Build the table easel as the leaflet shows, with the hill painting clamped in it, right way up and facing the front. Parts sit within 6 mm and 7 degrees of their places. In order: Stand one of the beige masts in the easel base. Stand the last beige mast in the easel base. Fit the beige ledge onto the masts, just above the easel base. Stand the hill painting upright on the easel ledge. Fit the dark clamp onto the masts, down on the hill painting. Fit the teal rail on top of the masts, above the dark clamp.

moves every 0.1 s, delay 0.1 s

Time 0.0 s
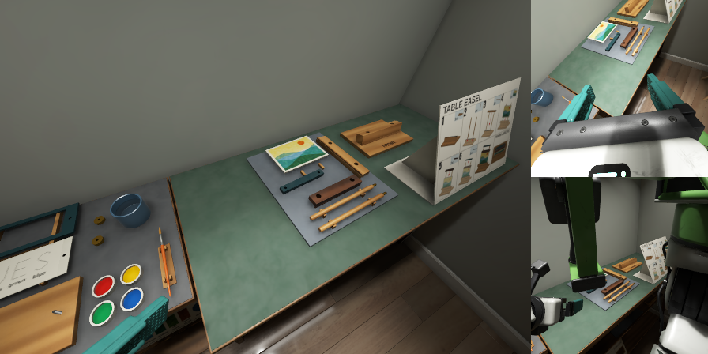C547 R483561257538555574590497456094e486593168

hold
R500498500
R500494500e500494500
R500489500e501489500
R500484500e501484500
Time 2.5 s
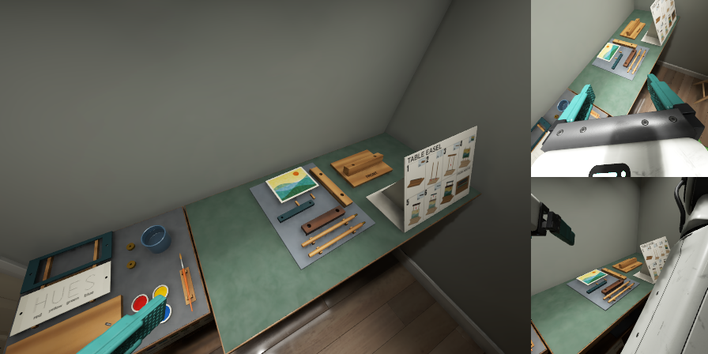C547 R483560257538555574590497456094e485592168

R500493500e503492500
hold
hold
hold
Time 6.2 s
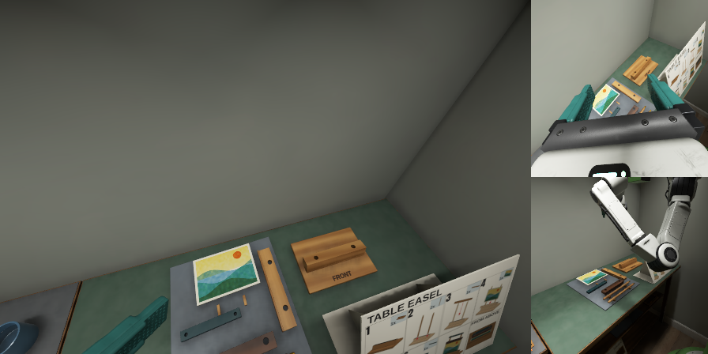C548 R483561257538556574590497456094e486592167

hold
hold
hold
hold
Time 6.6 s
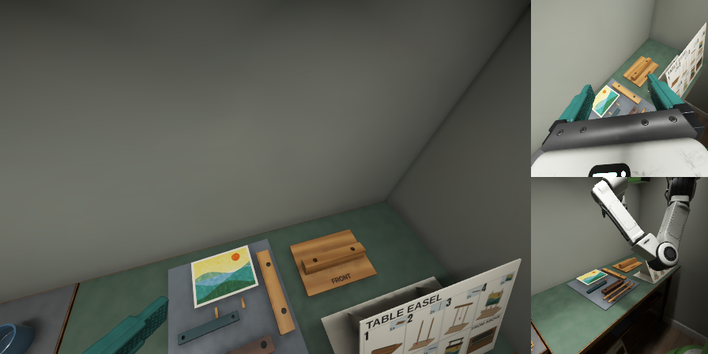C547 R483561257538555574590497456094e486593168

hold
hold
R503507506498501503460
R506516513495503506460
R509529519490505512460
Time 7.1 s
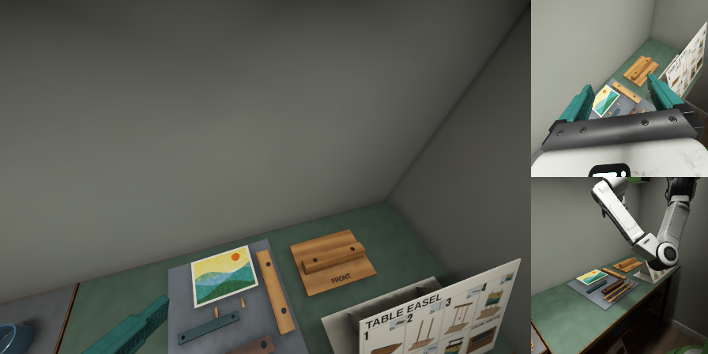C547 R484563259537558572589499455094e485592169

R510540521485507517500
R510550518482509521500e481485511
R508556513481510523460e478475503
R505560505480510523460e480476501
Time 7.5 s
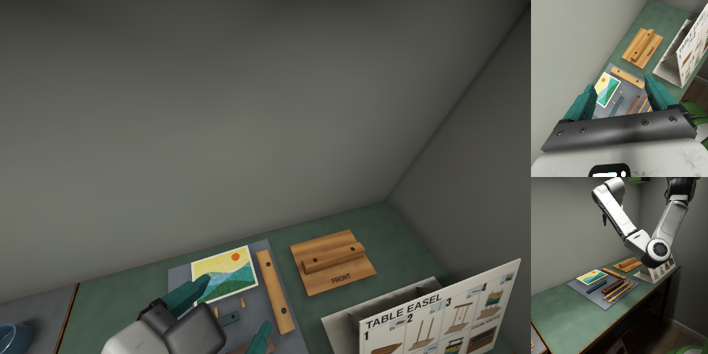C547 R488582267527581553582510444075e477586173

R503561498481510522460e487485506
R501561492482510522460e492493507
R499559486482509521500e494494506
R497557481483508520500e495495504
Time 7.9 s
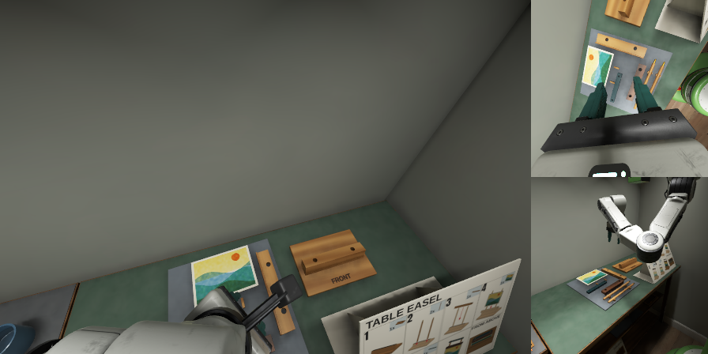C547 R489609265503597525568517428039e473582175

R495556478484508519500e496495503
R494554475484508519500e496496503
R492552472485508518500e497497504
R492551470485508517500e497499505
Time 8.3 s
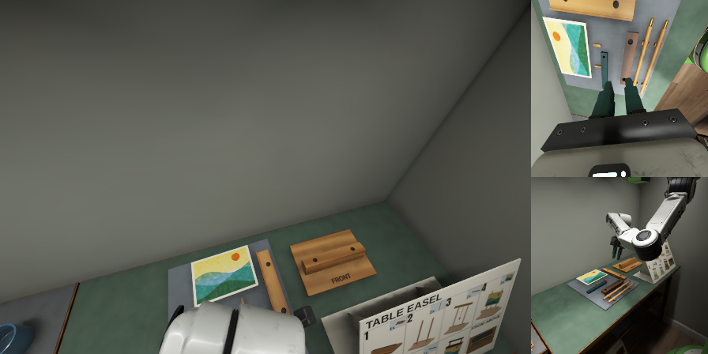C547 R486633255476597503554515417022e472580176

R491549468485507517500e497500507
R490547467486507516500e499502509
R489546467487507516500e504509506
R489541470488507515500e506513507
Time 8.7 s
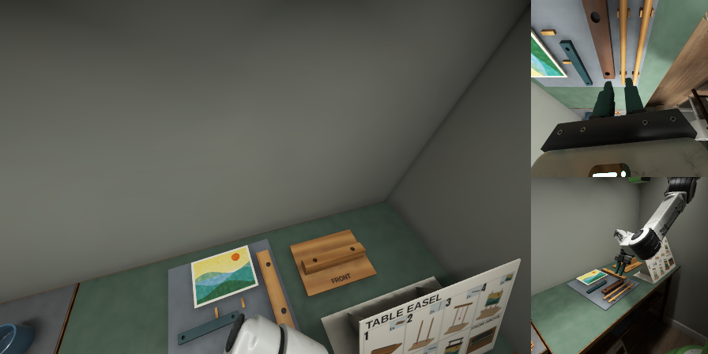C547 R482654242453587487541509409022e472582179

R490535475489506513500e505512510
R492525483491504510500e503509512
R495516490494503507500
R498508495
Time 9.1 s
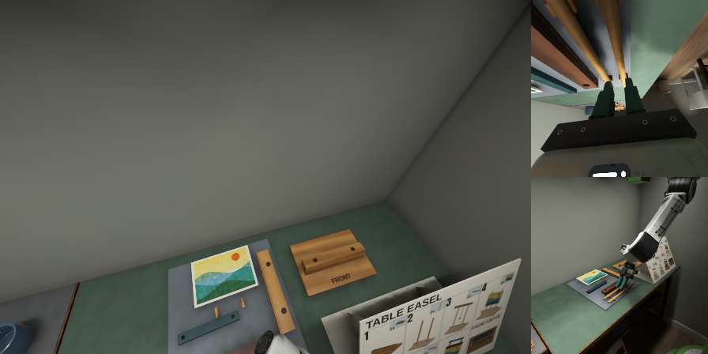C547 R478668232437575479532501405022e473586183

R499502498499500501500
hold
hold
hold
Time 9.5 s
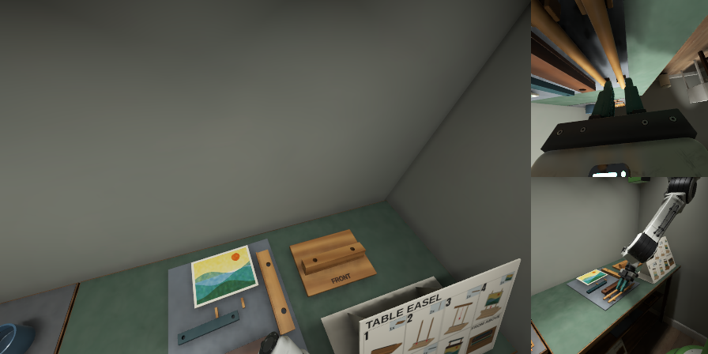C547 R478669232435573479532500405022e473586184

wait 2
R496507498
R492514496499500499500
R492517496
R494514497
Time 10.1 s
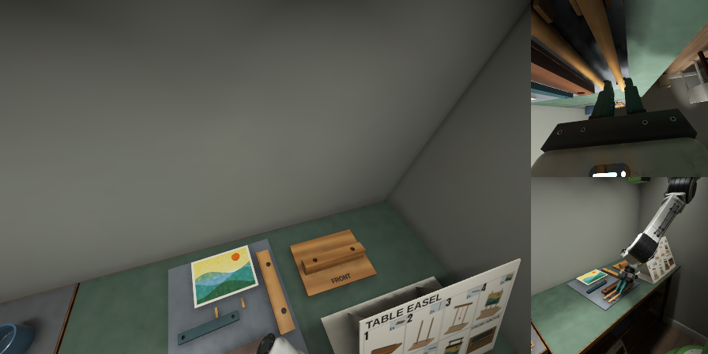C547 R475673231436573478532499405022e474587183

R497508499
hold
hold
R500500500
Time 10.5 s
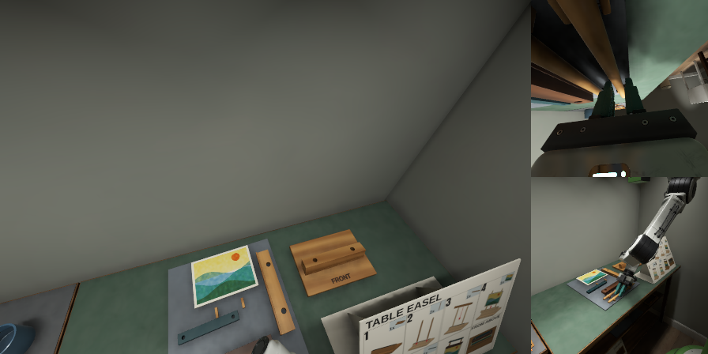C547 R474676230436573478532499405022e475587183

hold
hold
hold
R501500500500500500478
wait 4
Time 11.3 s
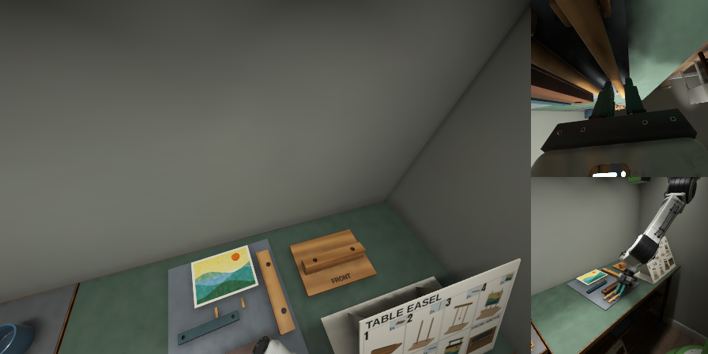C547 R474676230436573478532499405019e475588183

hold
hold
hold
hold
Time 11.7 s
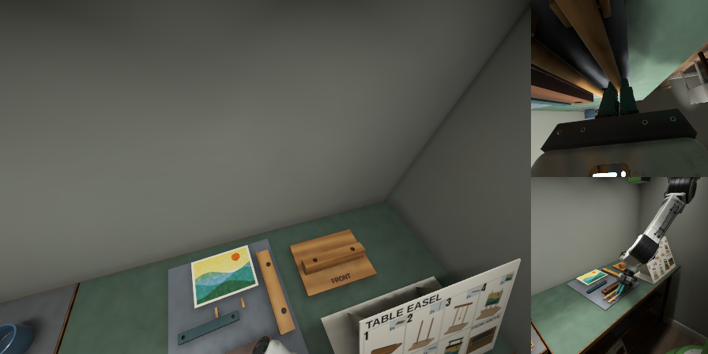C547 R474676230436573478532499405008e475588183

hold
hold
hold
hold
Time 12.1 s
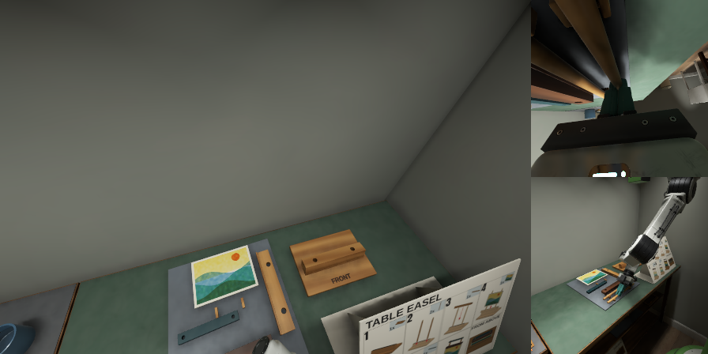C547 R474676230436573478532499405004e475588183

hold
hold
hold
hold
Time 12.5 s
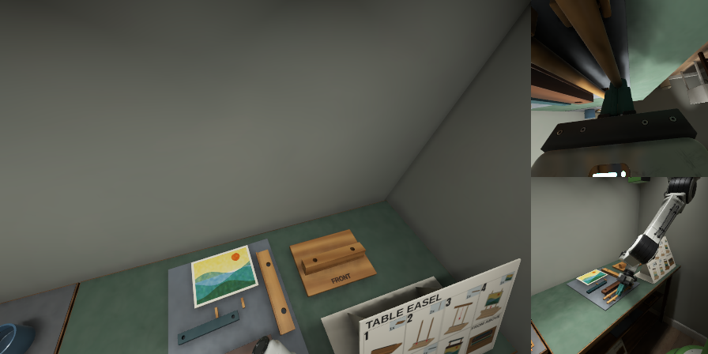C547 R474676230436573478532499405004e475588183

R500499500500500500516
hold
hold
R500500500
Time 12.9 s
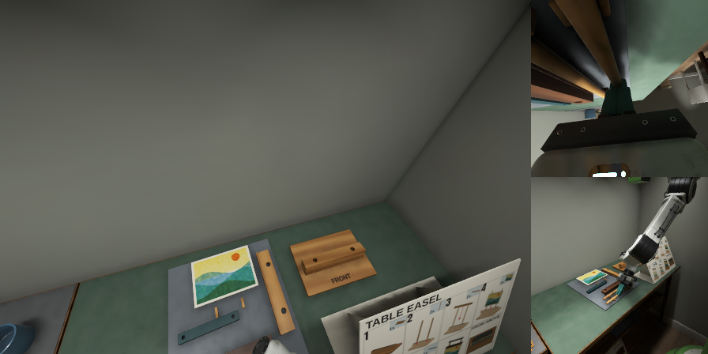C547 R474676230436573478532499405010e475587183

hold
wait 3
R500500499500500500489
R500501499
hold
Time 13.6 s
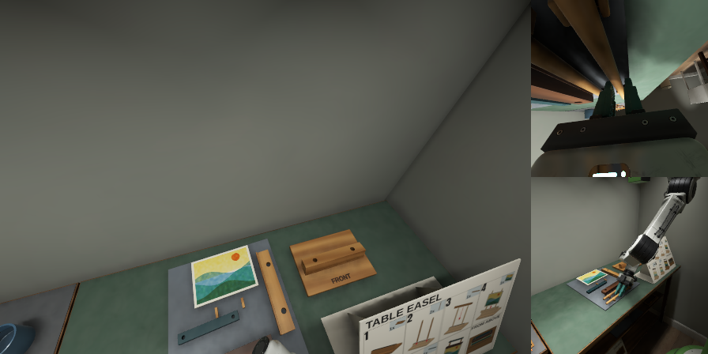C547 R474676230436573478532499405017e475587183

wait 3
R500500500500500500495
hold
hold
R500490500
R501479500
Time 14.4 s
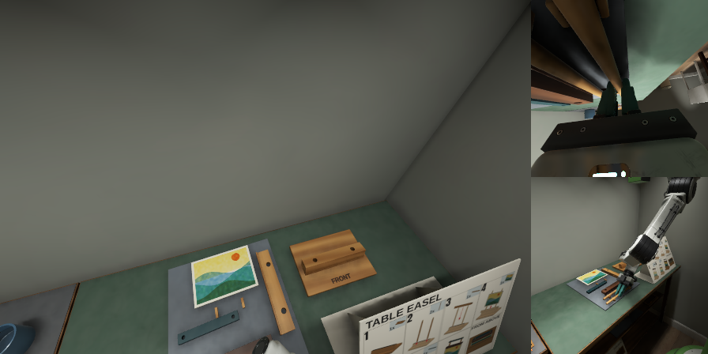C547 R474675230436573478532499405013e474587183

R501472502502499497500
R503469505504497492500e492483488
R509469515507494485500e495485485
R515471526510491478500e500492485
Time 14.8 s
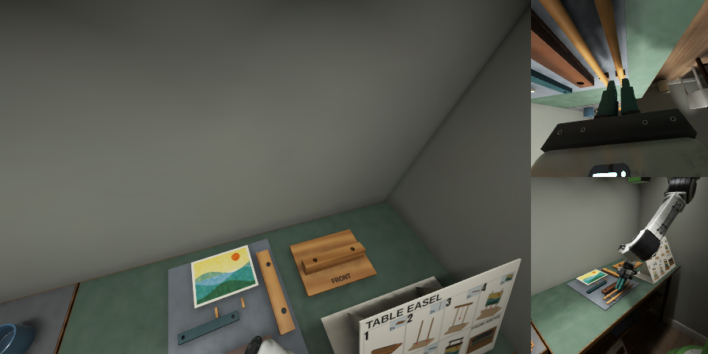C547 R476662233446582480536501407006e471580178

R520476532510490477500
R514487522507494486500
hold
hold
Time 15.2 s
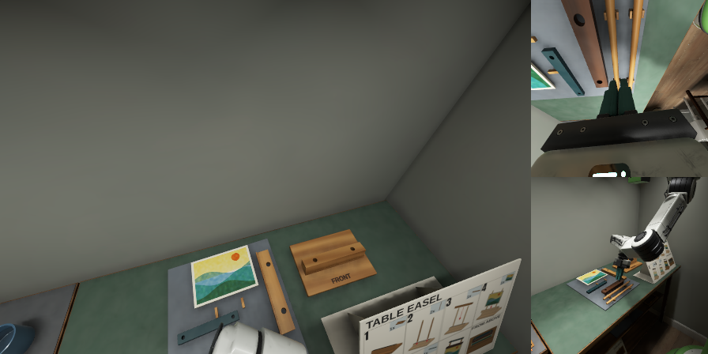C547 R482656242467593485545501410006e473581175

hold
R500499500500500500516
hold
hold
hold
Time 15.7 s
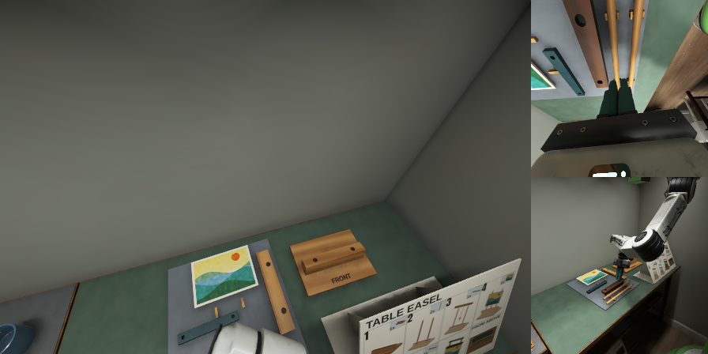C547 R482656242467593485545501410006e473581175

hold
hold
hold
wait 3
R498507494498502505500
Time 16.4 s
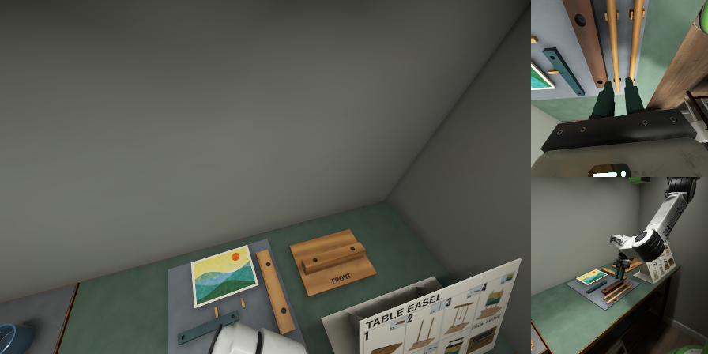C547 R482656242467593485544501410022e473581175

R495514489496504509500
R493519486494505512500
R492520484494505513500
R493520483494505514500
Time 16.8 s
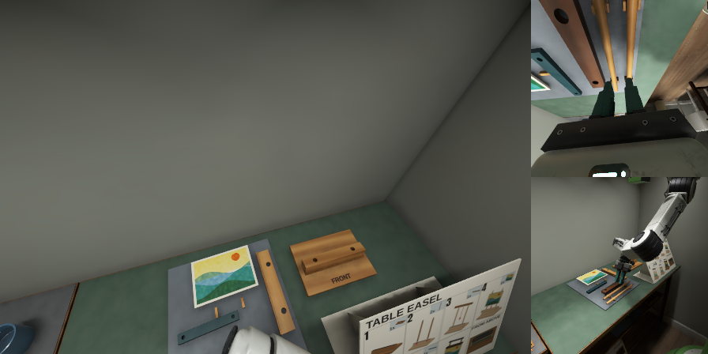C547 R479662237453586481539501408022e473582178

R493519484494505514500
R493520487495504511500
R493521490496503508500
R493520493
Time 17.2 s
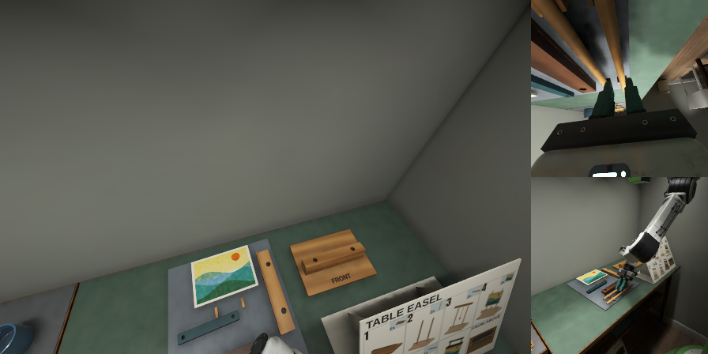C547 R476671231437575479533501406022e474586182

R494516496e501503505
R497509498500500500500e500501503
hold
hold
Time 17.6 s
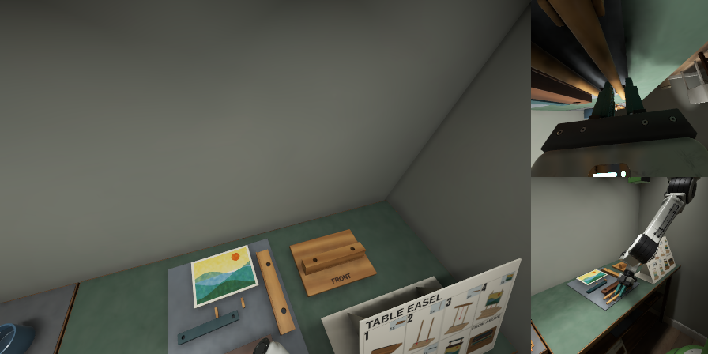C547 R474677229435573478532500405022e474587183

hold
hold
hold
hold
R500500500500500500485
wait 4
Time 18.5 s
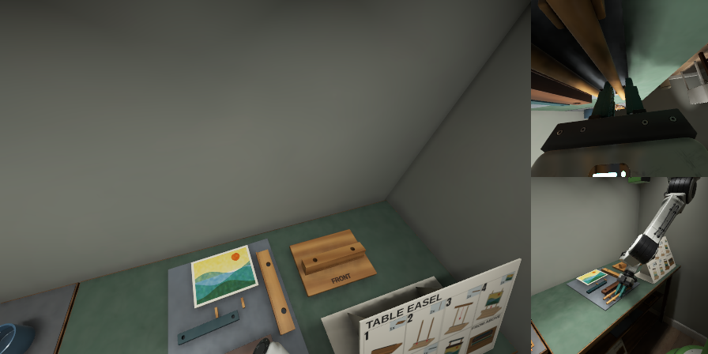C547 R474677229435573478532500405016e474587183

hold
hold
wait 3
R500490499
R500479500
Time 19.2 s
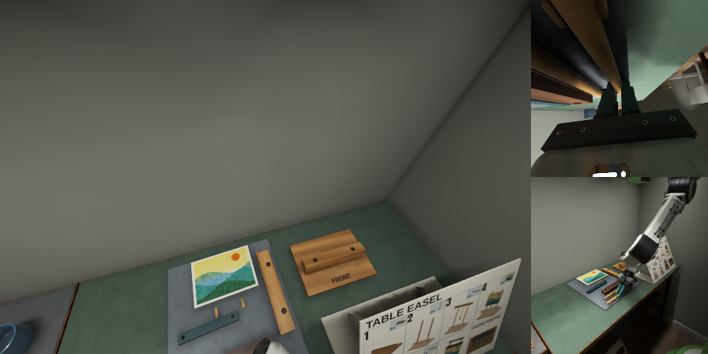C547 R474676230435573478532500405013e474586183

R501471502502498497500
R503468506504496492500
R509468516508493485500
R515469527511490479500e500492485
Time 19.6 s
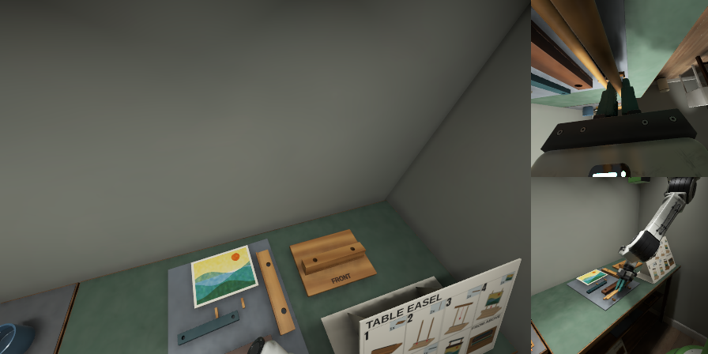C547 R475664231443579479536501407013e472581177

R522472538513488476500e504503493
R528475546514488475500e509514501
R534479550514489475500e513522509
R537482551513489476500e515526516
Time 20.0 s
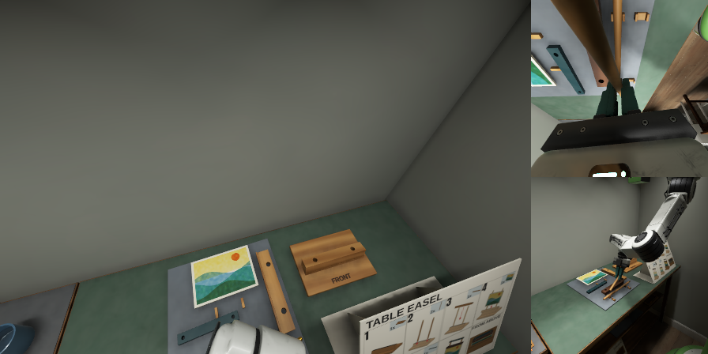C547 R486652248477597489552503415013e475585177

R539485550512490478500e516528521
R541486549511490479500e518529524
R542487548511491480500e519528525
R543488548510491482500e521527526
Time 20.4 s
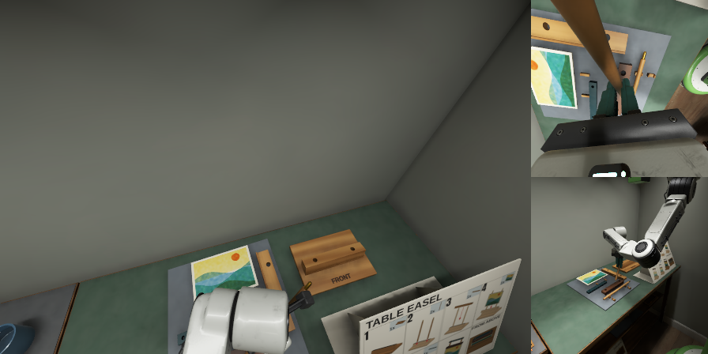C547 R502645270510599505565497424013e482597187

R544489547510492483500e523525527
R545490546510493484500e524524527
R545492545509493485500e525522527
R546492544508493485500e527520527
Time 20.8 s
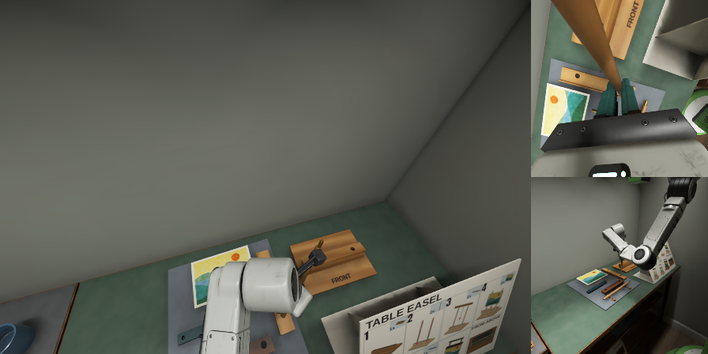C547 R521641290533592521571490431013e492607199

R546493543508494486500e527518526
R547494542507494488500e527516526
R547495541506494489500e526513527
R548497541506495491500e523509528
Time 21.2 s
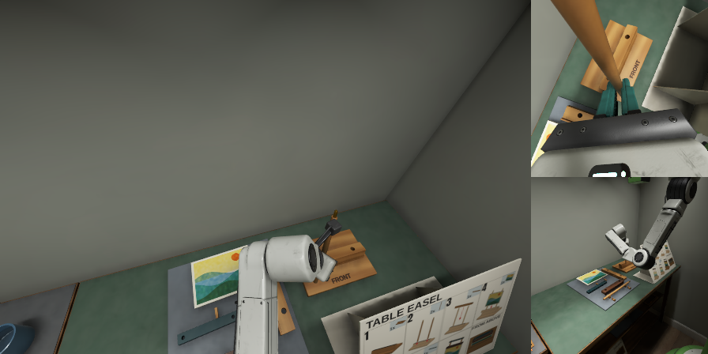C547 R541638308548581533575482436013e503614211

R548500539504497495500e516503532
R547502536502499498500e509498537
R543505531e507495536
R537508526e507495530
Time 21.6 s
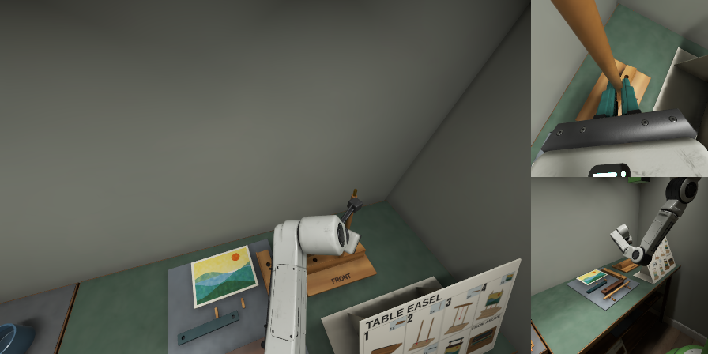C547 R561638324553576538575479438013e508613227

R525510517e507497518
R514511508e506501507
R506507502e503501501
hold
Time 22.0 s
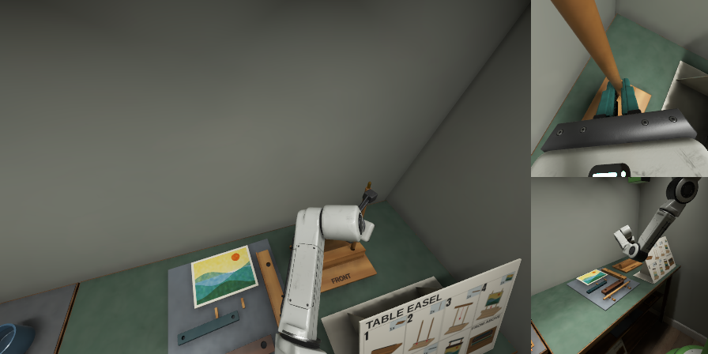C547 R571642330553576538576479438013e510613232

hold
hold
hold
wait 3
R499500499501500500500
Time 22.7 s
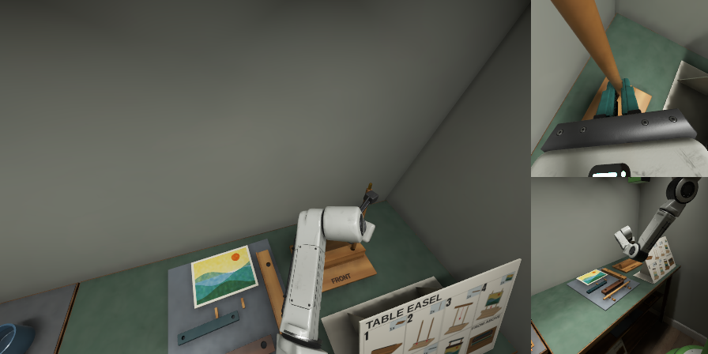C547 R571643330552576538576479438013e510613232

R498501499
R499502498
R500503498
R500504499
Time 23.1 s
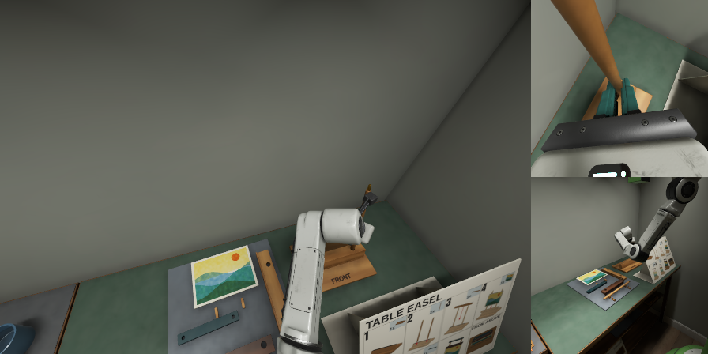C547 R571644329552576539576480438013e511614230

R500505499
R500506499
R501506498
R500505499
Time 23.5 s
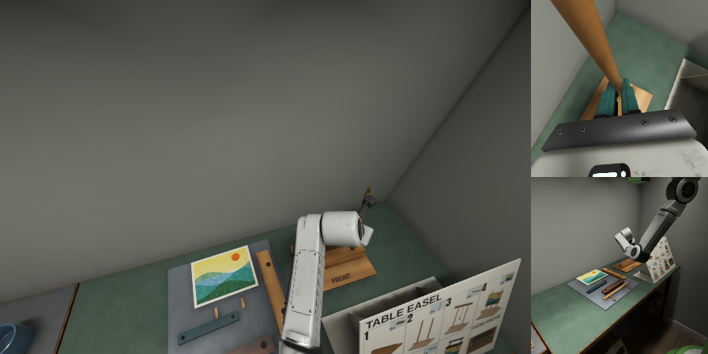C547 R571646329552576539576480438013e512615229

R500505499
R500505499
R501505499
R501505499
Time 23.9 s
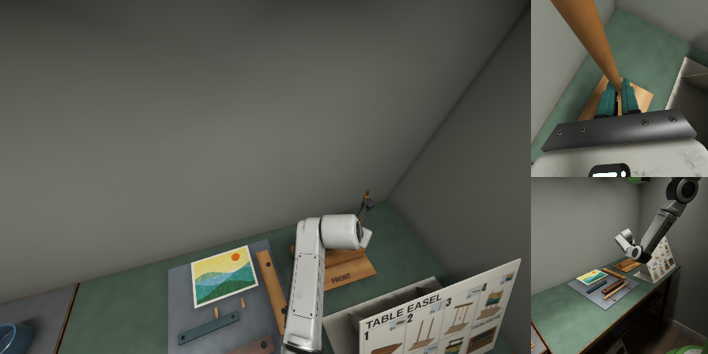C547 R571648328552576539576480438013e513615228

R500505498
R500505498
R501506499
R500506499
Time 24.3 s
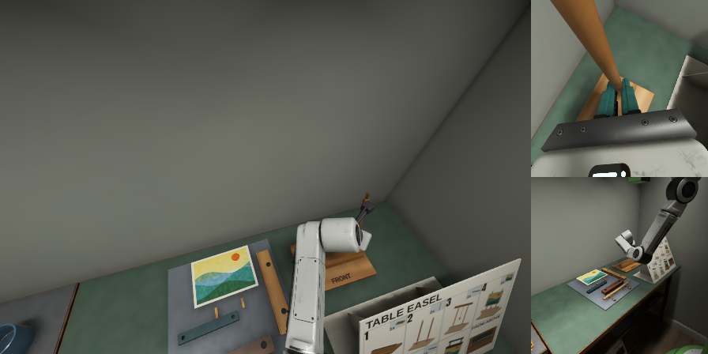C547 R571651328552576539576480438013e514616227

R500505499
R500504499
R500504499e498500499
hold
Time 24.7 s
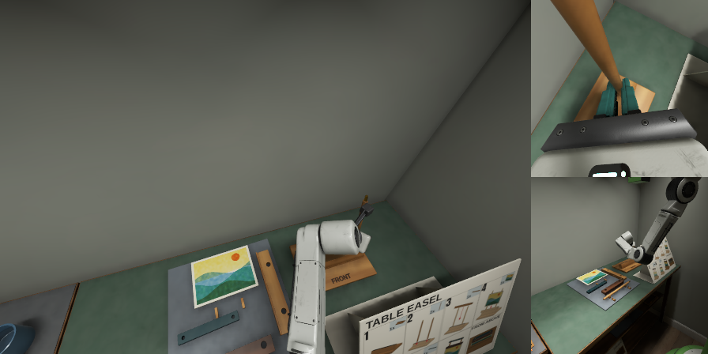C547 R571653327553576539576480438013e515616226

hold
R500500500
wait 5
R500500500500500500510
R500500500500500500509
hold
hold
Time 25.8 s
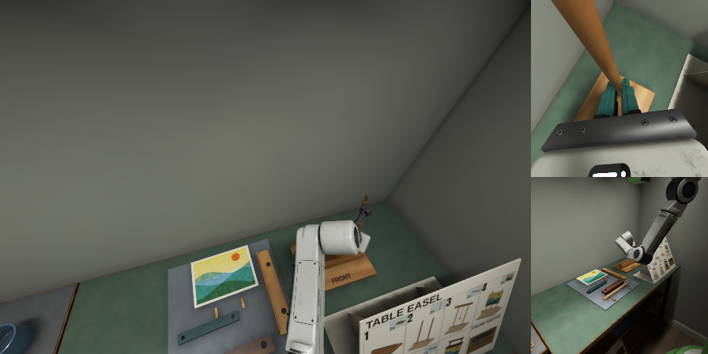C547 R571652327553575539576480438013e514616226

hold
hold
hold
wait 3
R495492496500501500497
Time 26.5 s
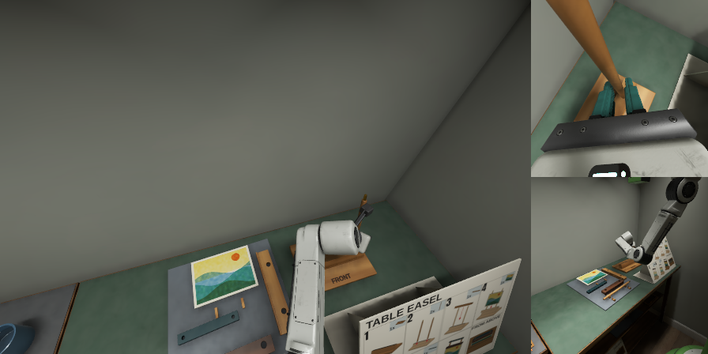C547 R571653327552576539576480438022e514616226

R490484492
R486479489
R485479488
R483484489
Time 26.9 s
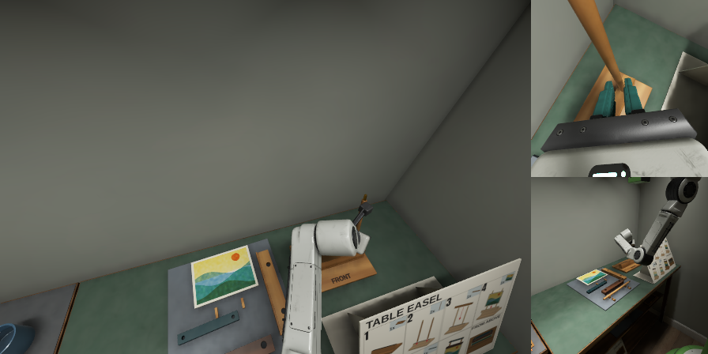C547 R566645323553575539575480437019e513617222

R481492488499500501500
R472501482497503507500e484495490
R462508474494506513500e473489492
R453513467490509519500e465483495
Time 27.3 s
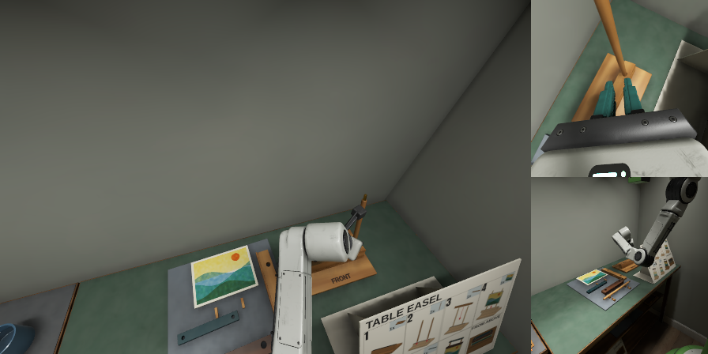C547 R554644316547582534574485435019e506615217

R450515463488511523500e462480498
R448515460487511525500e462478498
R448515458487511525500e465477497
R449514457487511525500e468476495
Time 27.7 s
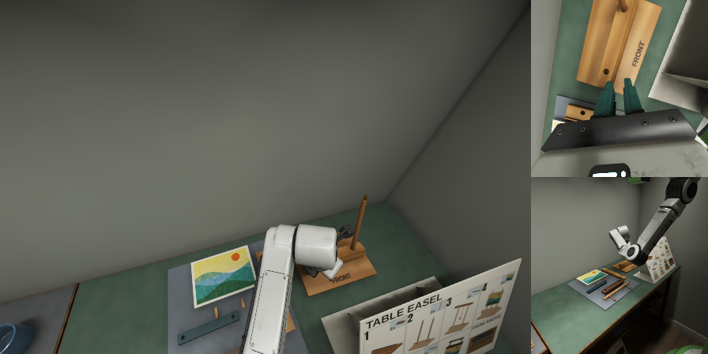C547 R532651299519597513567497425019e491606215

R450514457487511524500e470476494
R450513457487511523500e473476493
R451512456487510523500e475476492
R452511456488510523500e477477492
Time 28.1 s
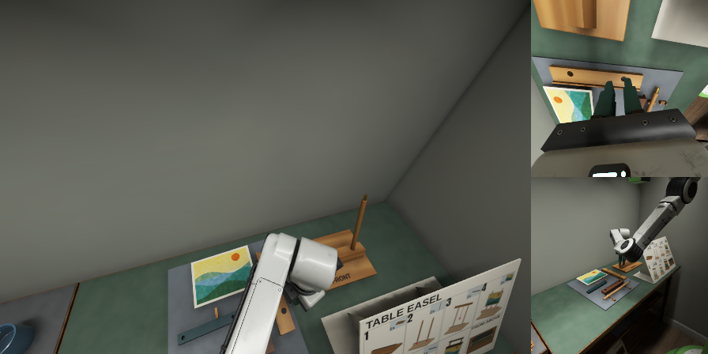C547 R511657280485599494554503416019e479596211

R453511456488510522500e479478491
R454511455488510521500e481478491
R454510455489509520500e483478491
R455510455490508520500e485480491
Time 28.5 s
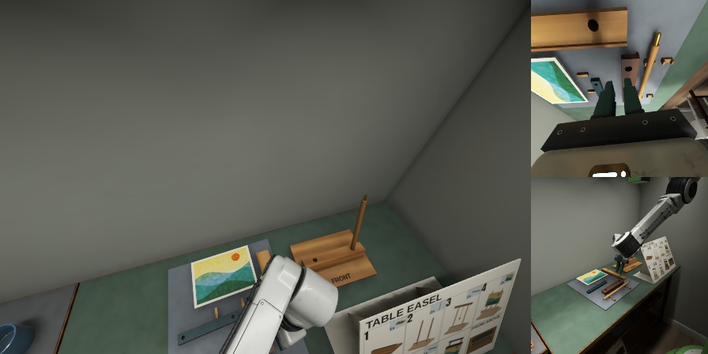C547 R492661261454587483540503409019e471587206

R457510456490508518500
R463511461492506514500
R469511467495504509500
R479509476
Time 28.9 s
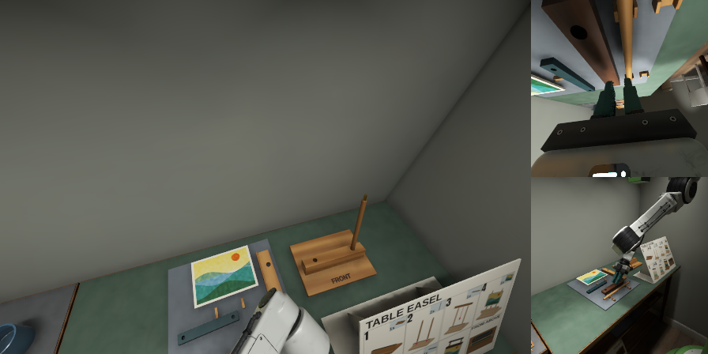C547 R475666244436574479531501405019e467581201

R487508485
R494505493
hold
hold
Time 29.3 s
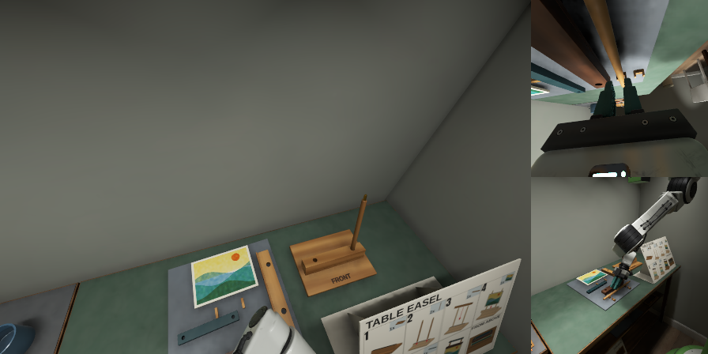C547 R472668240435573479531500405019e466579198

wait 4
R499508499
R498516497e503506504
R496518496499500501500
R495515497
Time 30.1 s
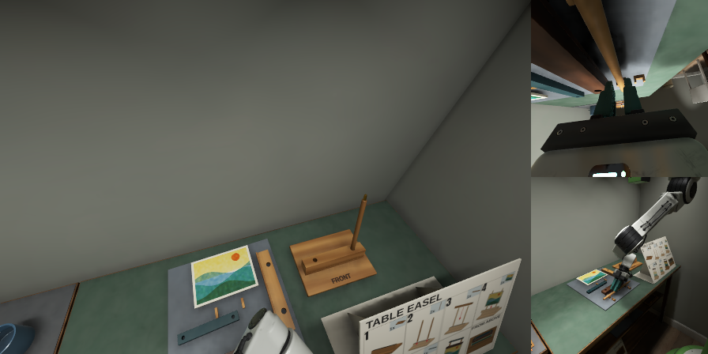C547 R471673239435573479531500405019e467581199

R496508499500500500500
R499503500
R500500500
hold
hold
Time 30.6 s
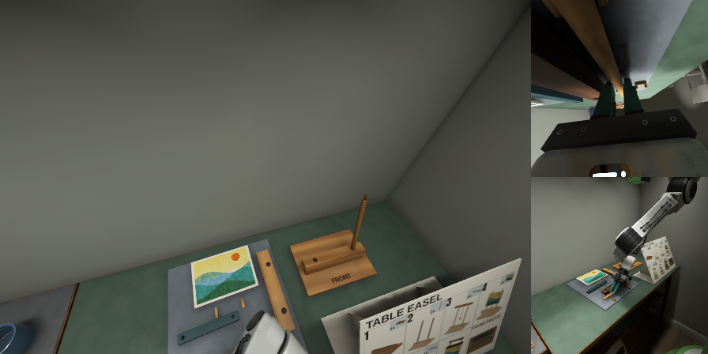C547 R470676239435573479531500405019e468582199

hold
hold
R500500500500500500488
hold
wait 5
